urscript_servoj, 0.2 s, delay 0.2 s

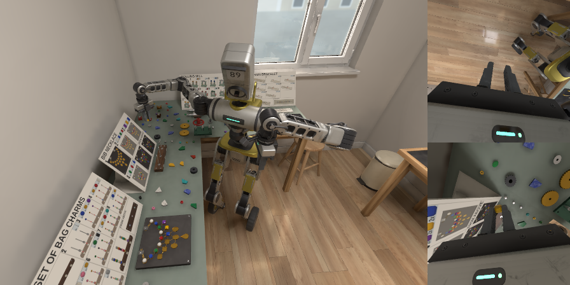R joints 85 128 -74 107 -84 100 84, 144 -585 199, 0 -1 -100, -97 24 0, 15. L joints 124 55 -90 115 120 -105 4, 340 214 316, 0 -1 -100, -87 -49 1, 24. Torso joints 381. Base. Camera 918 304 877, -69 -36 -63, -45 89 -1
servoj([1.4803, 2.2331, -1.2999, 1.8736, -1.4690, 1.7385, 1.4653]) # right
rq_move(221) # right
servoj([2.1556, 0.9623, -1.5777, 2.0134, 2.0950, -1.8391, 0.0643]) # left
rq_move(199) # left
set_torso([0.381])
set_base([0.000, 0.000, 0.0000])

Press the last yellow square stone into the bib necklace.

servoj([1.4094, 2.1573, -1.2187, 2.1514, -1.3715, 1.6991, 1.5584]) # right
rq_move(255) # right
servoj([2.1577, 0.9593, -1.5764, 2.0093, 2.0972, -1.8413, 0.0643]) # left
set_torso([0.380])
